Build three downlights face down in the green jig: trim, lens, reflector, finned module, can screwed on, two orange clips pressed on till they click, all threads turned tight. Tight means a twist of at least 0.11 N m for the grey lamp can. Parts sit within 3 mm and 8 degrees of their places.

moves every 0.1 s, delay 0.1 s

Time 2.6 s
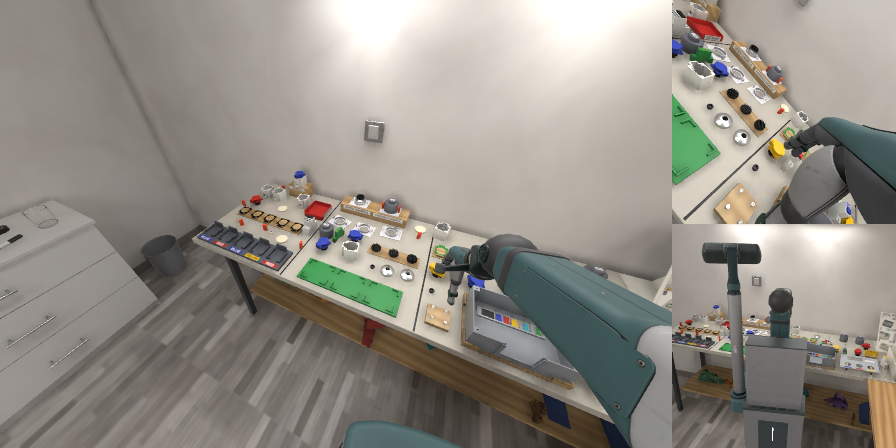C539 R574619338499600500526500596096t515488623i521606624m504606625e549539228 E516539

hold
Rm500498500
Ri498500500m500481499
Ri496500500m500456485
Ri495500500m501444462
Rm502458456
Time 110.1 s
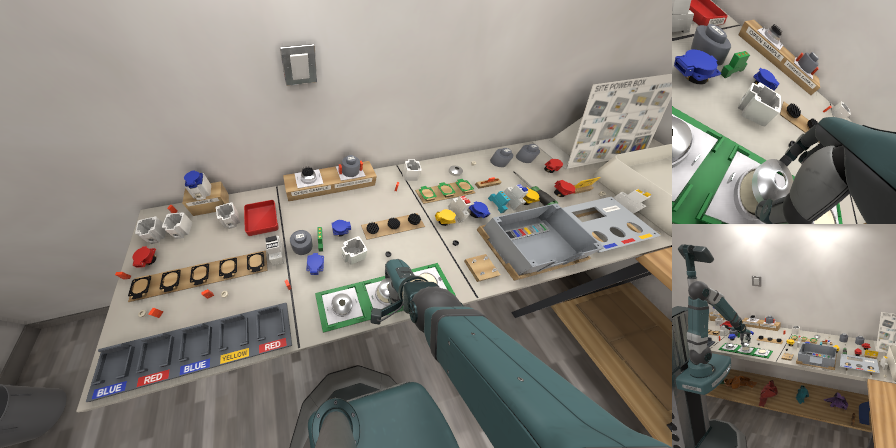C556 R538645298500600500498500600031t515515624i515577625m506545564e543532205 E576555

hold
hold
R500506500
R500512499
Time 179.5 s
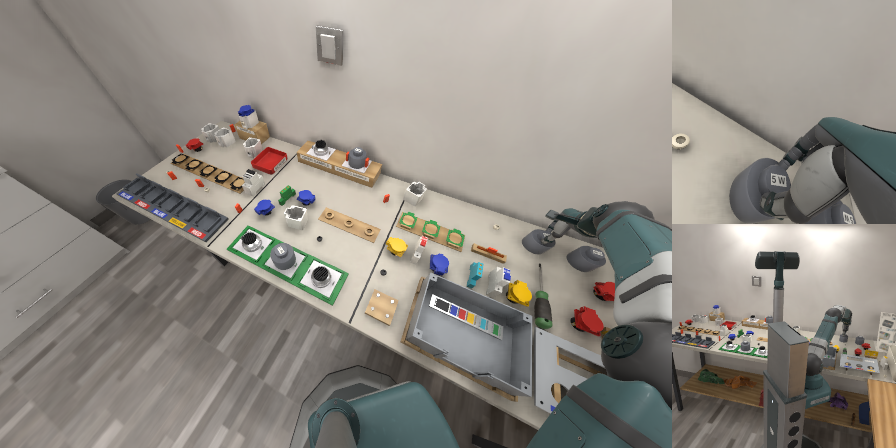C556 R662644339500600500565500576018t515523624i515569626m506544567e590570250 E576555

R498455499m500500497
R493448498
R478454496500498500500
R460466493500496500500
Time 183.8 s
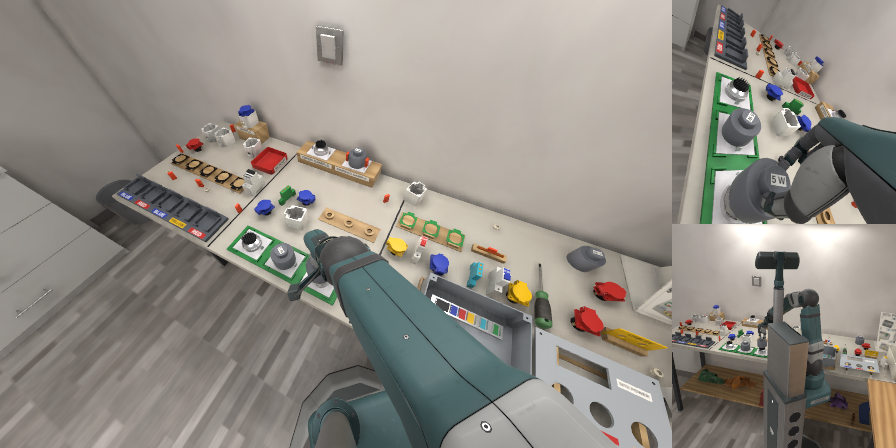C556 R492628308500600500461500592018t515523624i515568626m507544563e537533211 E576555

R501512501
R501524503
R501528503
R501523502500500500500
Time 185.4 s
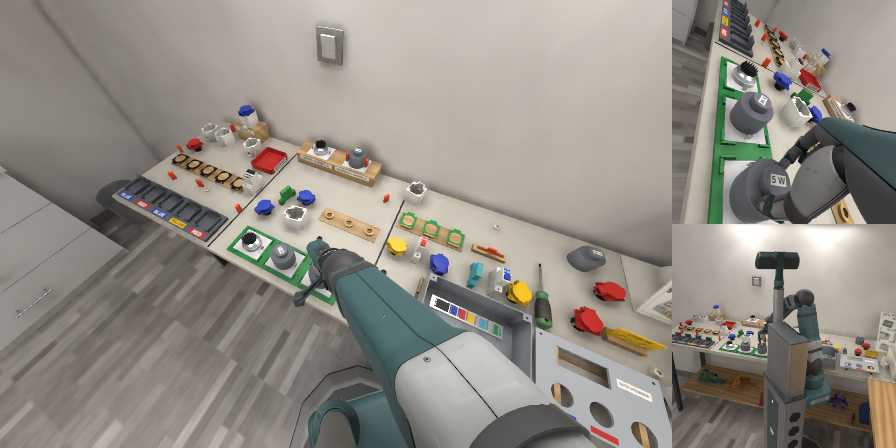C556 R492641309500600500462500592025t515519625i515574626m507543563e534535219 E576555

Rm500500506
Rt500502500m500500505
Rt500501500m500501504
hold
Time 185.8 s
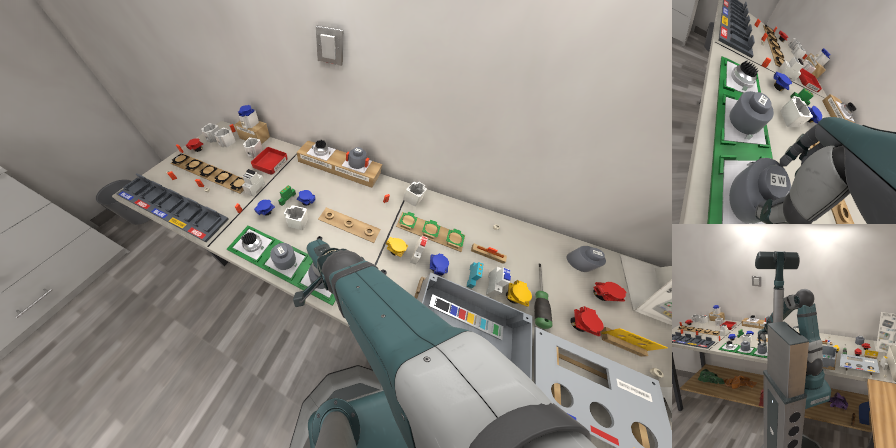C556 R492641309500600500462500592031t515515625i515579626m507543571e534535219 E576555

hold
R501486500
R505473500500501500500
R523473501500505500500
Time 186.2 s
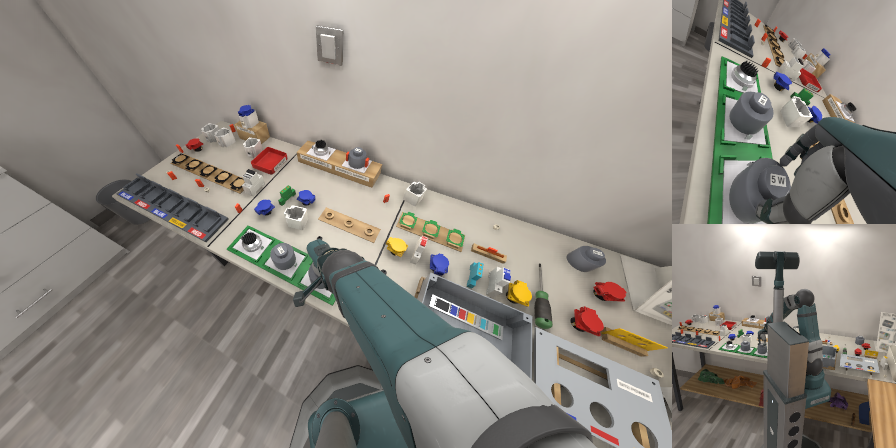C556 R492639309500600500462500592031t515515625i515579626m507544574e534534217 E576555

R543484502500510500500
R555493504500513500500
R559497504500513500500
R561500504500514499500
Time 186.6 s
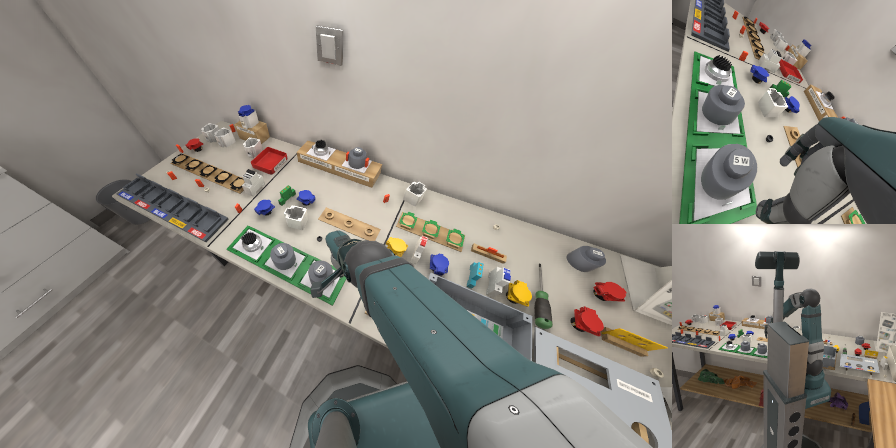C556 R506631310499600500473500596031t515515625i515579626m507544574e539533211 E576555

R562501505500514499500
R562500505500514499500
R563500505500515499500
R563500504500515500500
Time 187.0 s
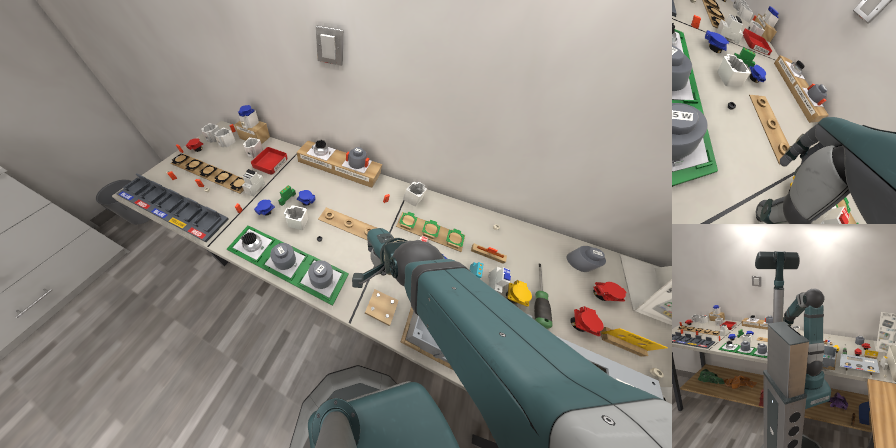C556 R529631312500600500492500600031t515515625i515579626m507544574e542532208 E576555

R563501504500515500500
R564501504500514499500
R564500504500514499500
R564500504500513499500
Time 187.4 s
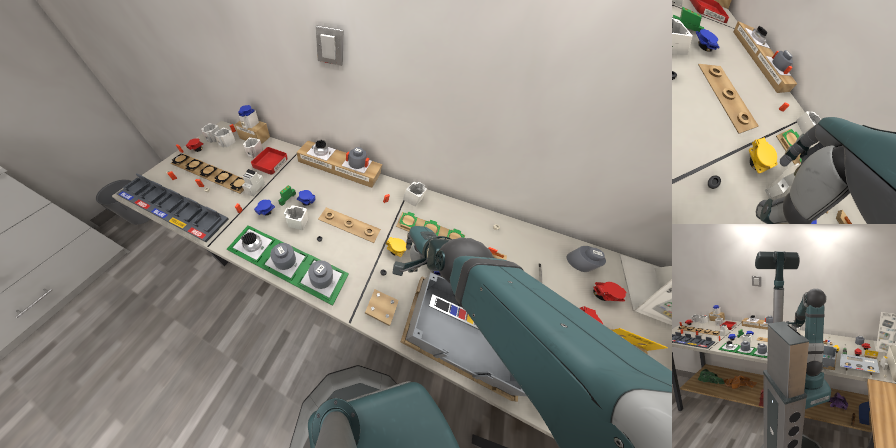C556 R553631314499600500512500599031t515515625i515579626m507544574e545532210 E576555

R563500504500513499500
R563501503500513499500
R563501503500513500500
R563500503500512499500
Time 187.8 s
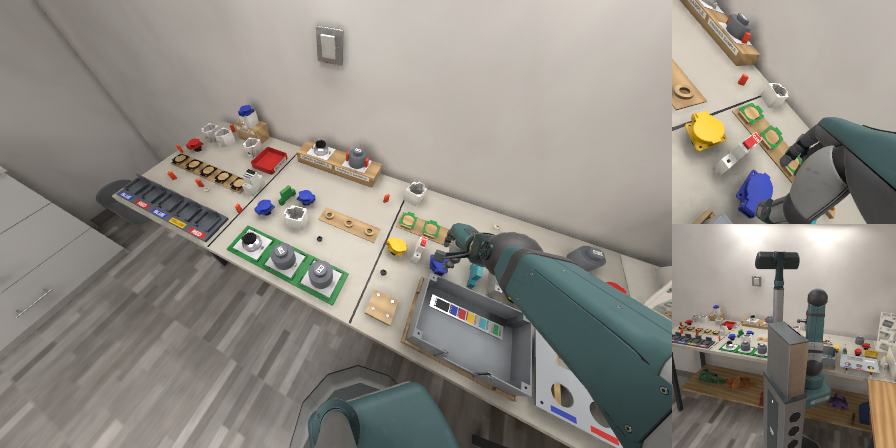C556 R577631316500600500531500595031t515515625i515579626m507544574e550533215 E576555

R563500503500511499500
R563501503500511499500
R563501503500511499500
R562501503500510499500
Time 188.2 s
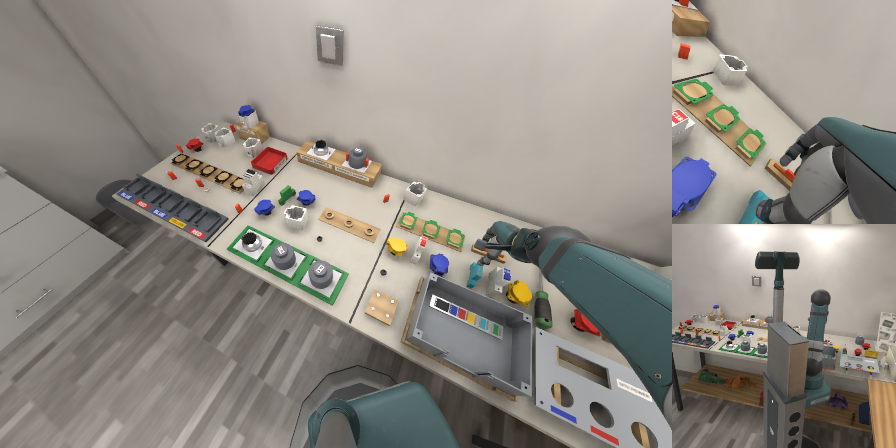C556 R602631318500600500546500589031t515515625i515579626m507544574e557536221 E576555

R562500502500510499500
R562500502500509499500
R561500503500509499500
R561501503501508499500
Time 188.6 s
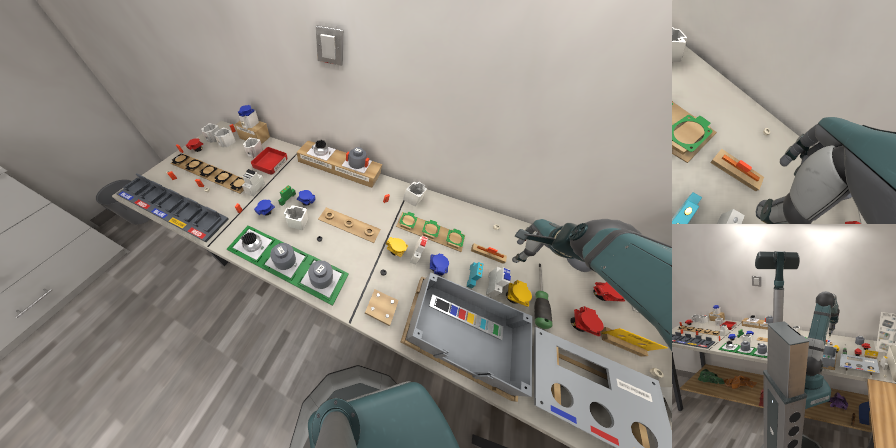C556 R626631320500600500557501582031t515515625i515579626m507544574e567541228 E576555

R561501503501508499500
R560500503500507500500
R560500503500507500500
R560501502500507499500
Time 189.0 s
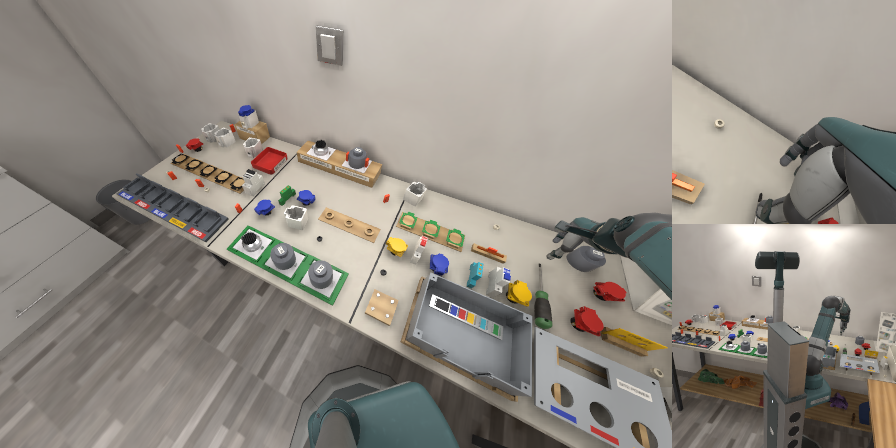C556 R653631322499600499567501574031t515515625i515579626m507544574e582553237 E576555

R560501502501506499500
R559500503501506499500
R556500503501505499500
R547500502500504499500
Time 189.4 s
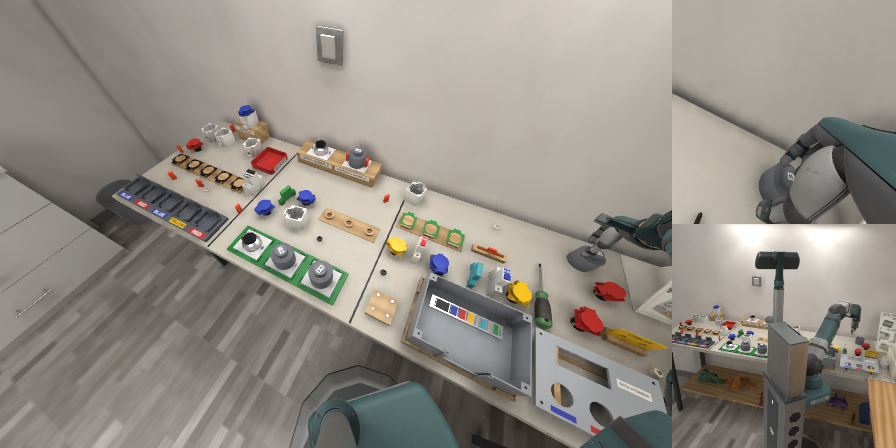C556 R674631323500600500573501568031t515515625i515579626m507544574e592564241 E576555

R536499502500503499500
R520499501
R508499500501501499500
hold
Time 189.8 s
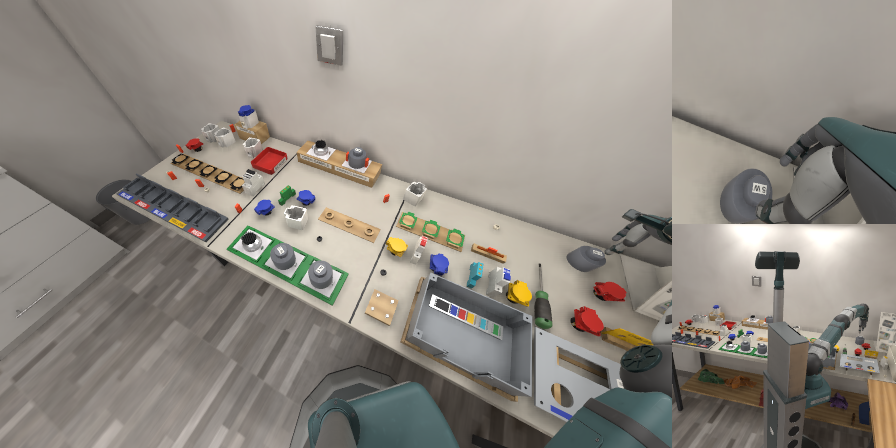C556 R689631324500600499576501565031t515515625i515579626m507544574e602580245 E576555

hold
R501504500500500500500
R502509501
R502517500
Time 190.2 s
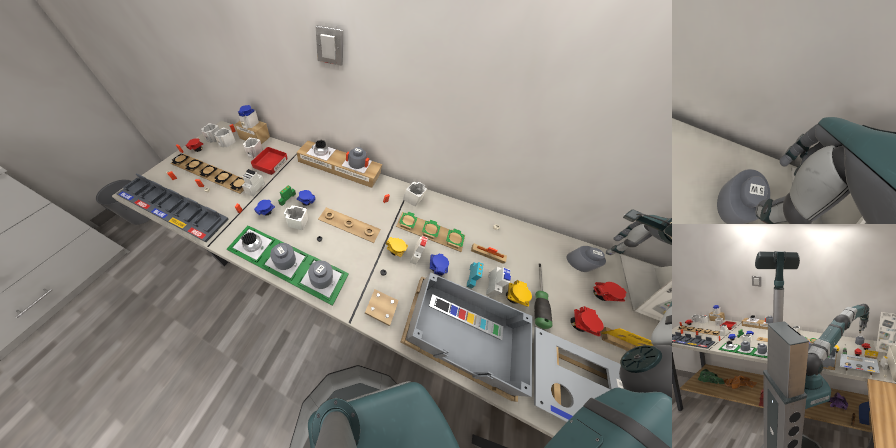C556 R689632324500600500576500565031t515515625i515579626m507544574e602580245 E576555

R501523500
R500523500
R499520500
R499515500
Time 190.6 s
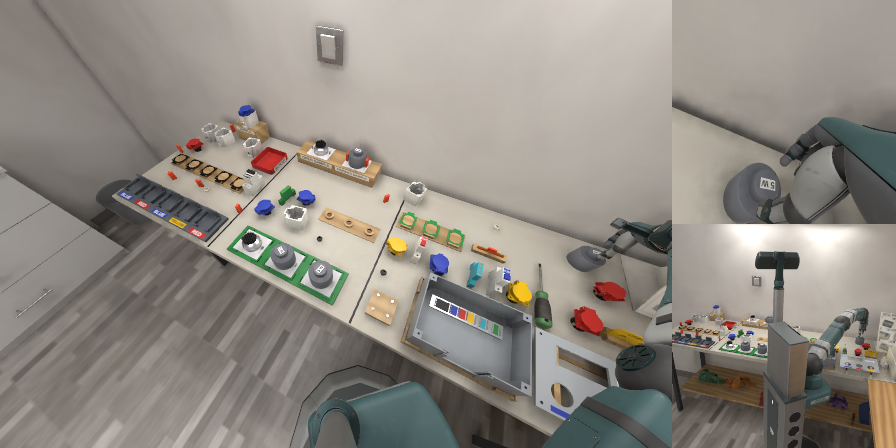C556 R690640324500600500576500565031t515515625i515579626m507544574e603582246 E576555

R500510500
R500506500
hold
hold
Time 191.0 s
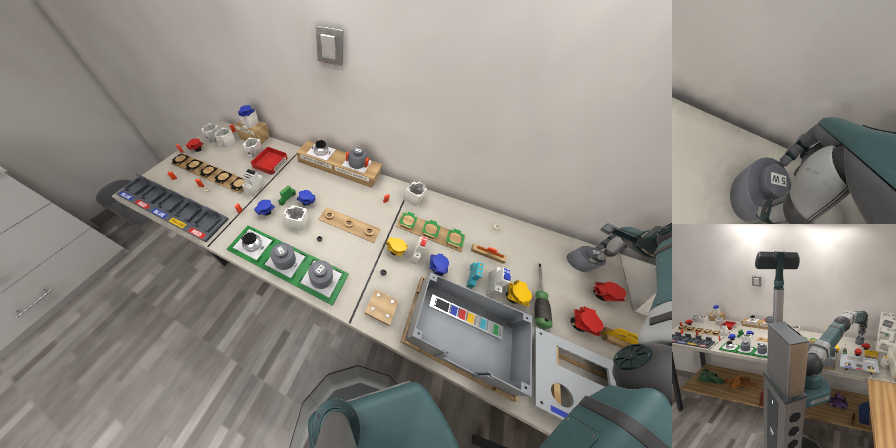C556 R690645324500600500576500565031t515515625i515579626m507544574e603583246 E576555

Rt500505500i500493500
hold
Rt500505500i500493499
Rt500505500i500492499
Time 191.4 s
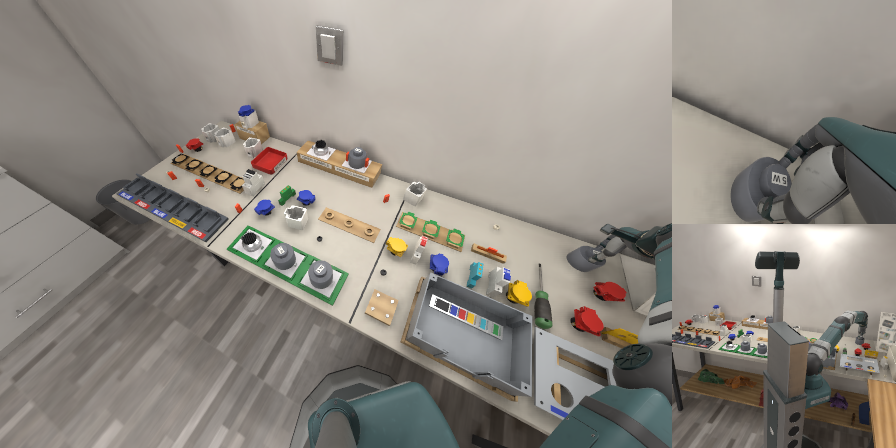C556 R690645325500600500576500565024t515519625i515573626m507544574e603583246 E576555

Rt500504500i500493500
Rt500505500i500495500
Rt500504499i500497499
Rt500508498i501493498m500500498
Rt501513497i502488496m500500497
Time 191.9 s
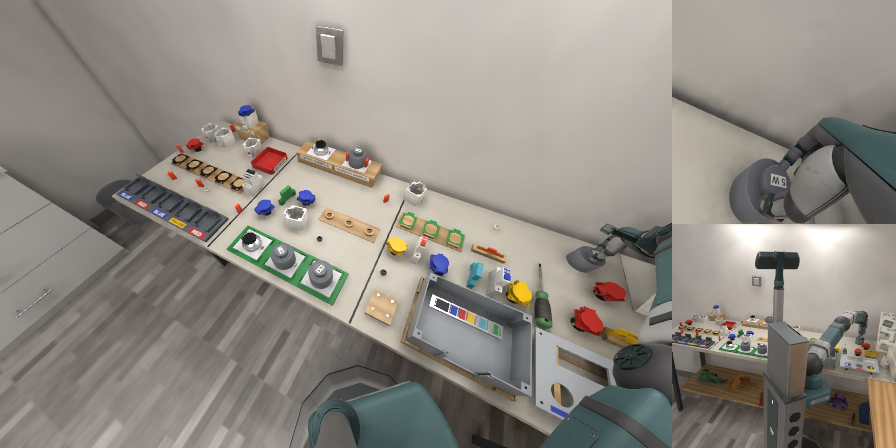C556 R690645325500600500576500565020t515522625i515569626m507544574e603583246 E576555

Rm500500497
Rt501514497i502486497m500500497
Ri501487497m500500497
Rm500500497
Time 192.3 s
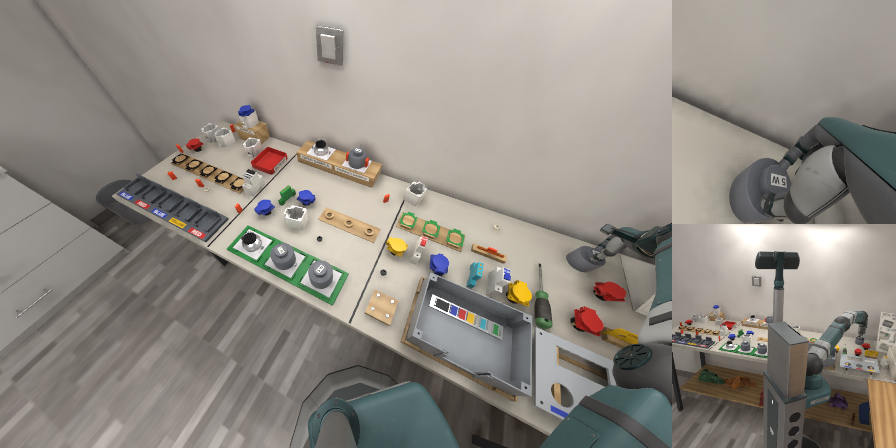C556 R690645325500600500576500565018t515523624i516568625m507544570e603583246 E576555

Rm500500497
hold
R500497499m500500497
R500485499
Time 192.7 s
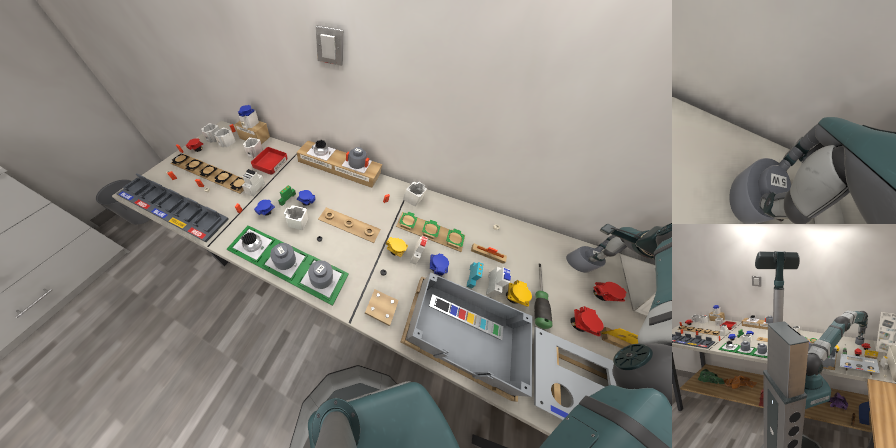C556 R690645325500600500576500565018t515523624i515568625m507544567e603583246 E576555

R500471500m500500497
R498456500
R493449499
R478453497500498500500m500501499
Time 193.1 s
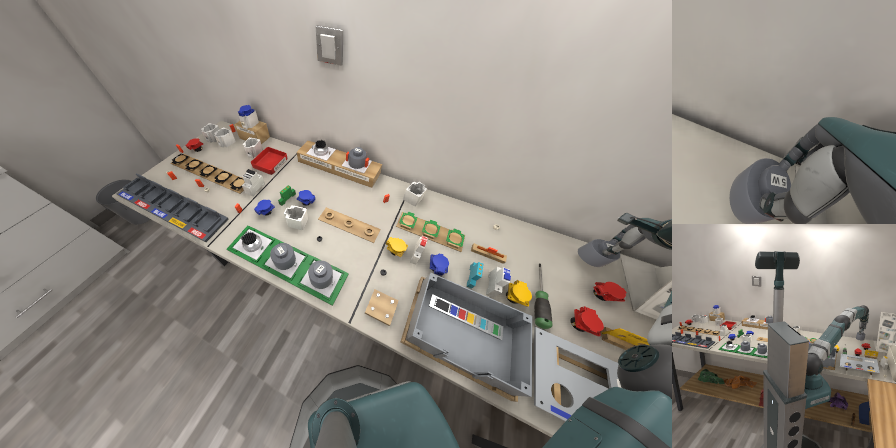C556 R689632324500600500576500565018t515523624i515568625m507544564e602581245 E576555

R461466494500497500500
R447481492500495500500
R442492491500495500500
R441499492499494501500
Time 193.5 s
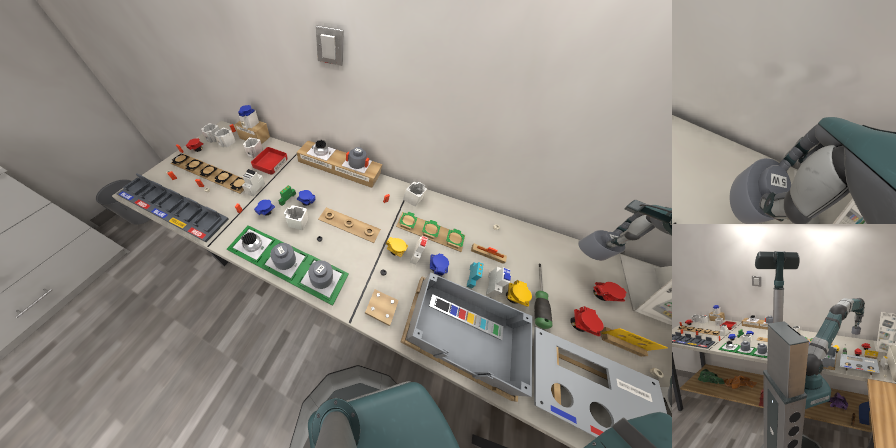C556 R673620322501600501573499569019t515523624i515568625m507545563e592562240 E576555

R441501492499494501500
R441501492499494501500
R441500491500494501500
R441500492500493501500
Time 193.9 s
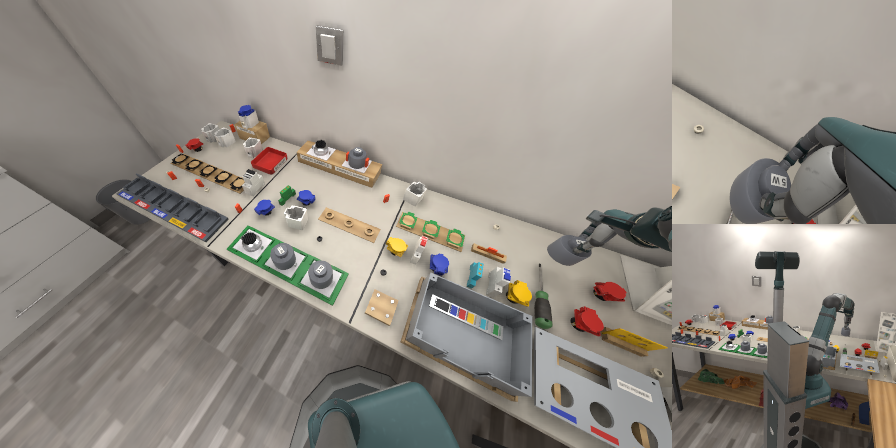C556 R649619318501600500567499574019t515523624i515568625m507545563e577547231 E576555

R440500493499493501500
R440500493499492501500
R440500493500492501500
R440500493500491500500
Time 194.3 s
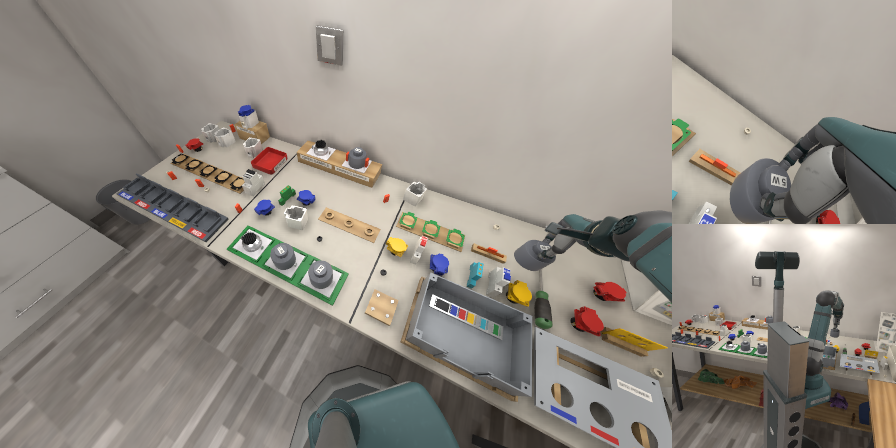C556 R625620314501600500559499581019t515523624i515568625m507545563e564538222 E576555

R440500494499490501500
R440500494499490501500
R440499494500490501500
R439499493500489501500
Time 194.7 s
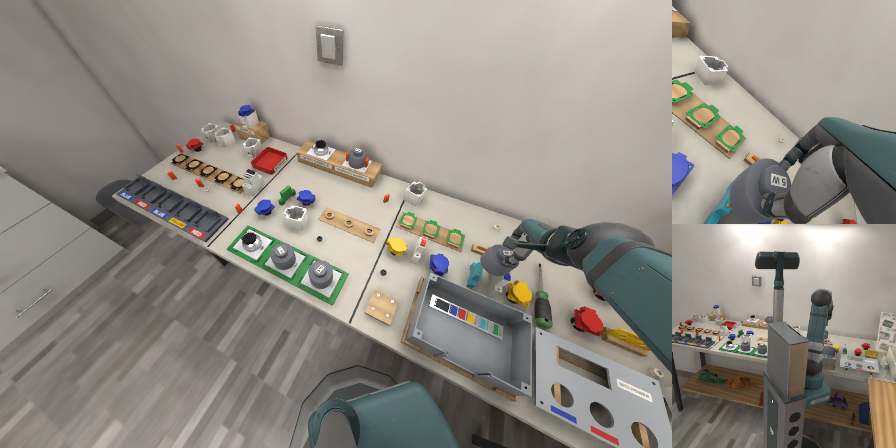C556 R602620310501600500547499588019t515523624i515568625m507545563e553533213 E576555

R439500493499488501500
R440500494499488501500
R442499494500488501500
R451499495500490501500
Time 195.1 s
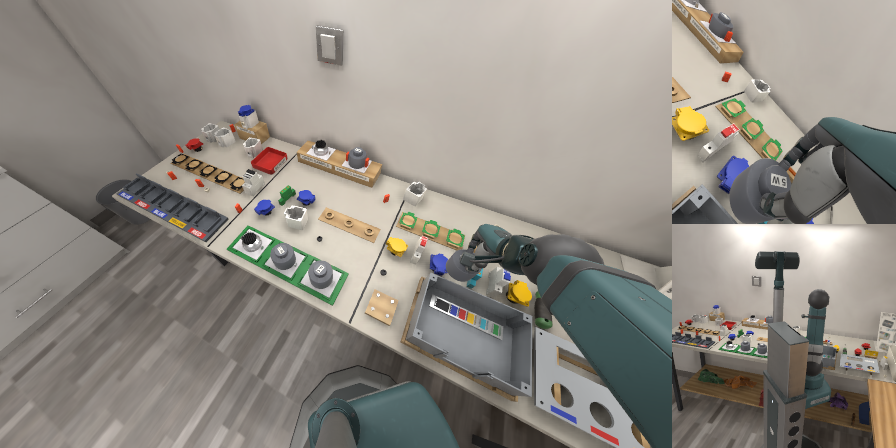C556 R578620307501600500532500595019t515523624i515568625m507545563e546531203 E576555

R462500497500492501500
R478500500
R490500500500498500500
R497499501
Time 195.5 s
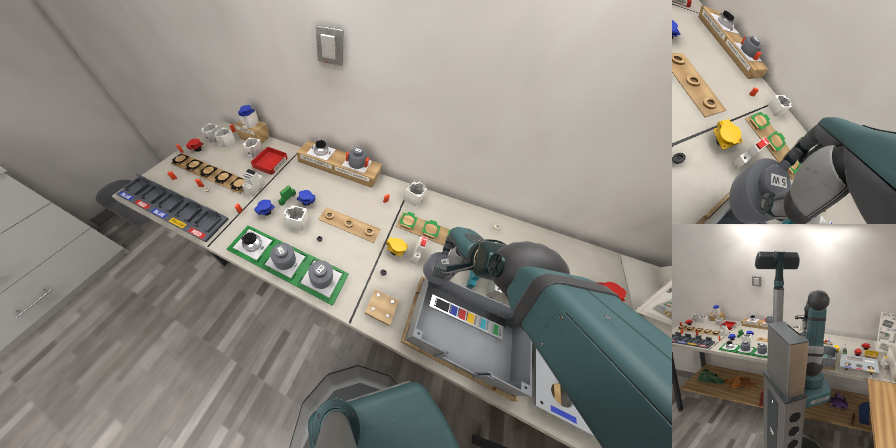C556 R566620305500600500523500597019t515523624i515568625m507545563e544531198 E576555

hold
hold
R500500500 B500500493
B500500481
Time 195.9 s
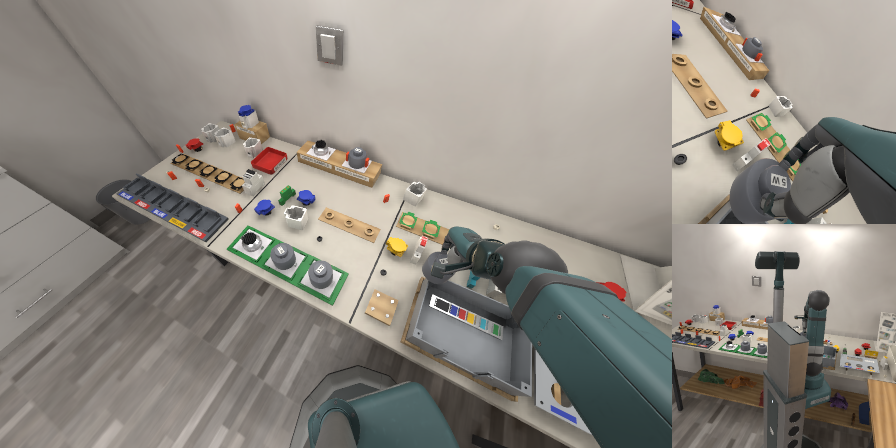C556 R566619305500600500523500597019t515523624i515568625m507545563e544531198 E576555

R501500499 B500500465
B500500452
B500500440
R501500500 B500500432
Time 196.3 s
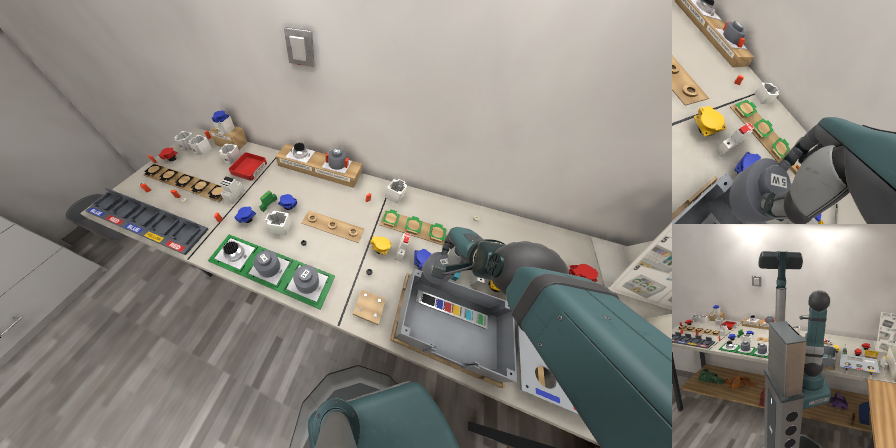C556 R566620305500600500523500597019t515523624i515568625m507545563e544531198 E576555

B500500425
B500500422
B500500420
B500500423
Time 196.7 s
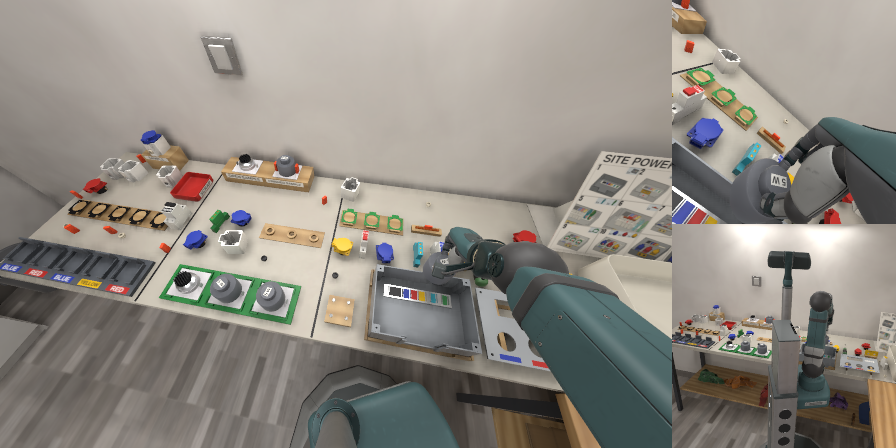C556 R566620305500600500523500597019t515523624i515568625m507545563e544531198 E576555

B500500428
B500500436
B500500446
R500499500 B500500458
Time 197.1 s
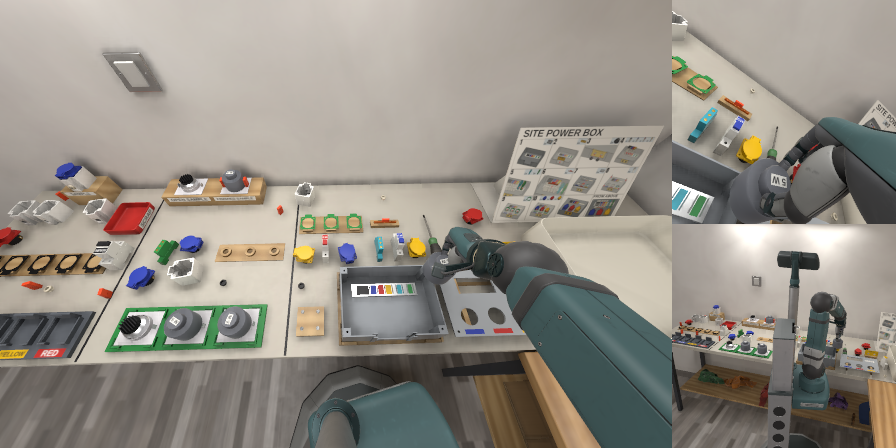C556 R566620305500600500523500597019t515523624i515568625m507545563e544531198 E576555

B500500472
B500500487
R499500500 B498500496
B493500500
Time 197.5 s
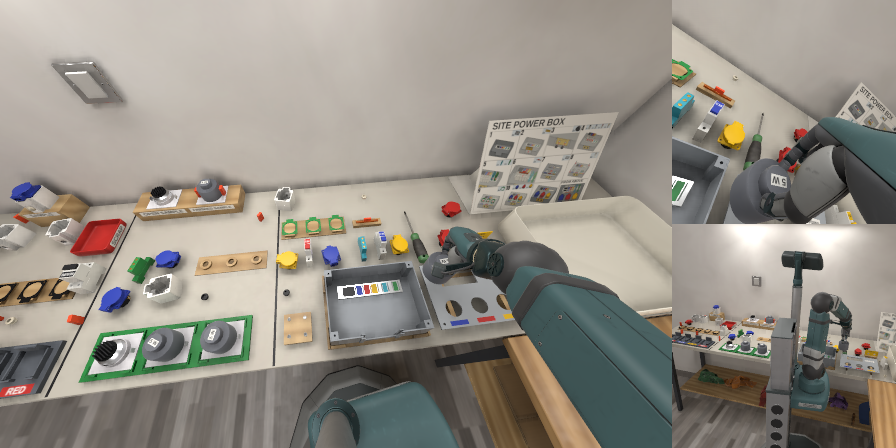C556 R566619305500600500523500597019t515523624i515568625m507545563e544531198 E576555

B487500500
B481500499
B475500498
B469500497
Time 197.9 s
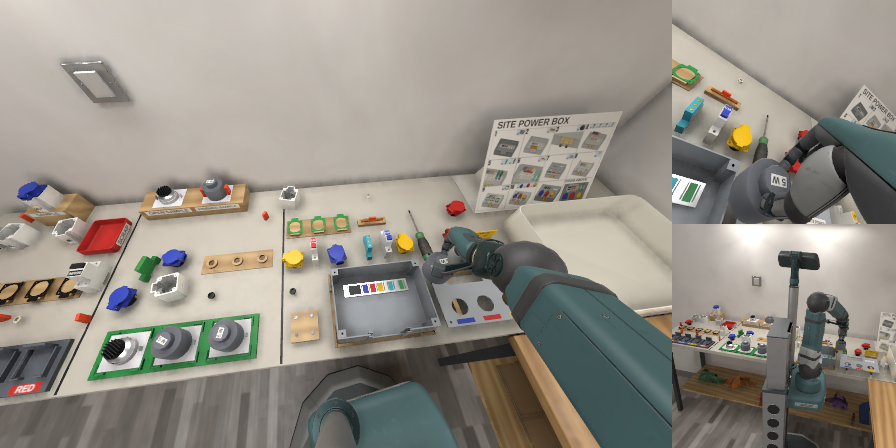C556 R566620305500600500523500597019t515523624i515568625m507545563e545531198 E576555

B463500497
Rt500514497i503486496 B458500496
B453500496
B448500495
